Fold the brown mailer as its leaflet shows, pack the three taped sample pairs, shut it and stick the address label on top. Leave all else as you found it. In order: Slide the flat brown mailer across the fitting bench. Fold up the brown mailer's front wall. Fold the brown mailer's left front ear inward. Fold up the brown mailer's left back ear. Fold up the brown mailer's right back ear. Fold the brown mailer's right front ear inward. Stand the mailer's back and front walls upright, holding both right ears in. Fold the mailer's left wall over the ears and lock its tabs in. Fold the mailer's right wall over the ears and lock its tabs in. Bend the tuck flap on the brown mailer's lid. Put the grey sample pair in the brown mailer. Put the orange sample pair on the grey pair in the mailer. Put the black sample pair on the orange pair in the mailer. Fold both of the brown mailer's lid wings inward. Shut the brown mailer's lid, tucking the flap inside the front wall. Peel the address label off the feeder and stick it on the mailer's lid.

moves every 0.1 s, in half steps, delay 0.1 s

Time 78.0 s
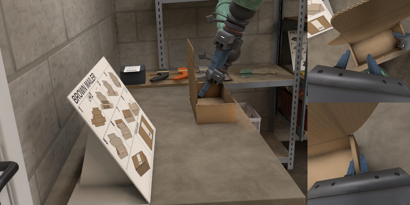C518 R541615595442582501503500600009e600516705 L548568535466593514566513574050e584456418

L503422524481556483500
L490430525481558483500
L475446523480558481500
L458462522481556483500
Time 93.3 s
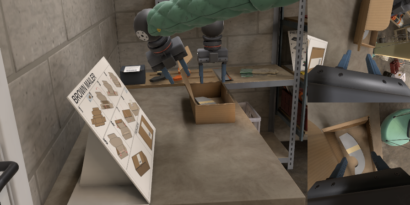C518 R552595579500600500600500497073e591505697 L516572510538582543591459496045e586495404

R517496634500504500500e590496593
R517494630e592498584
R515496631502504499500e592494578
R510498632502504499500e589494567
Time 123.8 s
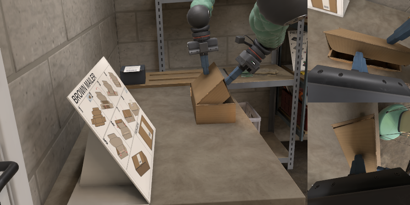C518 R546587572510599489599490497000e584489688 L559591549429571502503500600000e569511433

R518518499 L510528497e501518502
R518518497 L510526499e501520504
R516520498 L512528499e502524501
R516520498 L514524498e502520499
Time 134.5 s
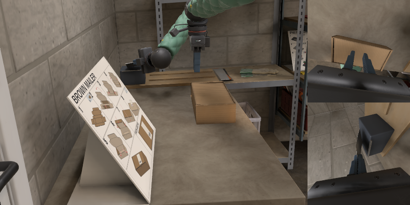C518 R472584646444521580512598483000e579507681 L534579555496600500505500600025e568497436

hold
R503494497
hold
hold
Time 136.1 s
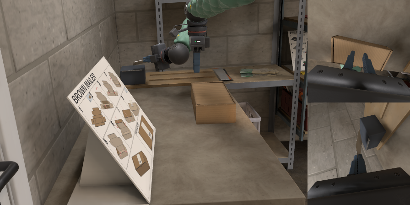C518 R489581632427521565515598486000e585502690 L534579555496600500505500600025e568497436

R601494416500458500500e513488517
R596496413500456500500e510492512
R602500410502452499500
R598502404502450499500
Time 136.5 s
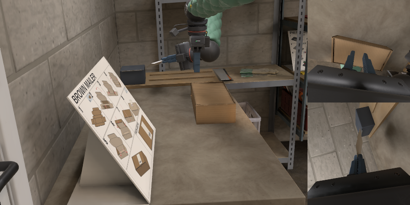C518 R510581615410521539519598491000e589498694 L534579555496600500505500600025e568497436

R593500402500450500500
R591504396500446500500
R588508392500444500500
R589510388500442500500e506532507 Le496508507
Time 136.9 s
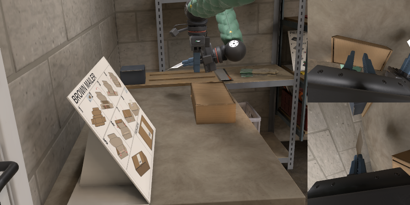C518 R529582595402521504521598499000e589497695 L534579555496600500505500600025e568497436

R589512386501440502500
R589514386501440502500
R584510392500442500500e490512488
R567510413500454500500e502530501
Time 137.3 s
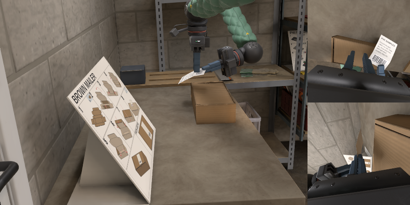C518 R547584572409521464519598508000e589503694 L534579555496600500505500600025e568496436

R545506446500470500500e506524507
R520502476500486500500e503512503
Re500502500
R503498497
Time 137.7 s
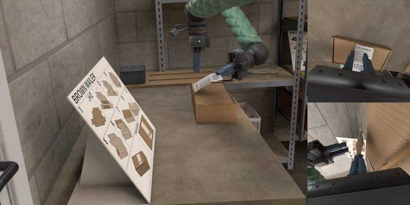C518 R555586562417521448518598511000e590506695 L534579555496600500505500600025e567496436

hold
hold
hold
R505512496 L507512502
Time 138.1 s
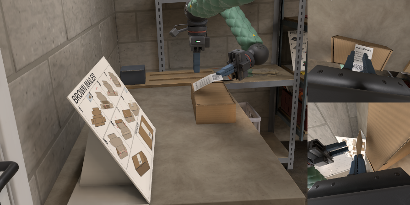C518 R555586562417521448518598511000e590506696 L534579555496600500505500600025e568496436

R510528497 L510528506
R513536496 L510540512
R516534498 L509546516
R515530496 L511552518
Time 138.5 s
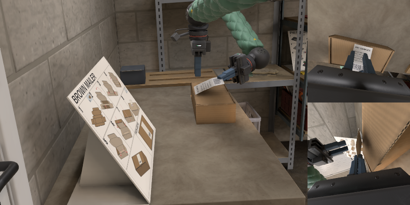C518 R556592562417521448518598511000e590512694 L535585557496600500505500600025e566501439

R512524497e492518486 L513552515
R508516498 L510550507e495530518
R506510498 L506546500
L503536497
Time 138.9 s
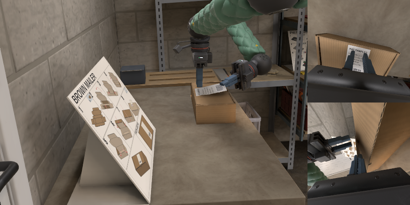C518 R558597562417521448518598511000e589515693 L537597560496600500505500600025e566507442

R501500498 L504528499
L502518499
R501498498500500500510 L501514498
L501514498
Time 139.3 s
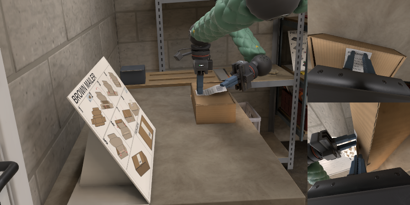C518 R558597562417521448518598511001e589515693 L537601560496600500505500600025e566509442

hold
hold
hold
hold
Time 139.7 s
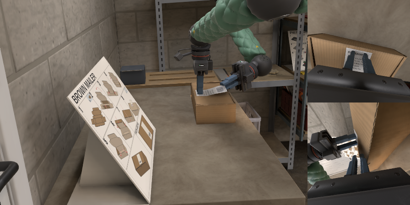C518 R558597562417521448518598511011e589515693 L537601560496600500505500600025e566509442

R502496499
R509494504
R517492510
R522494513
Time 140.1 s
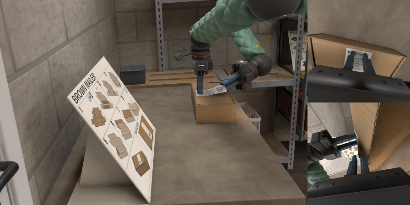C518 R559597562417521448518598511011e589515693 L537601560496600500505500600025e566509442

R524492520 L501508498
R515480560 L503494497
R502466603500500500540e581442592 L508478498
R489458624500500500540 L527468499
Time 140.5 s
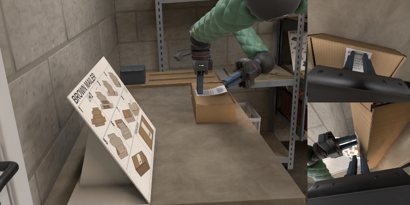C518 R562595572417521448518598511011e601510707 L537601560497600500505500600025e566509442

R478454622501500502540 L547470497
R469454621501500502540e621442591 L552492494
R460454619500500500540 L544512494
R452454617500500500540 L526528495
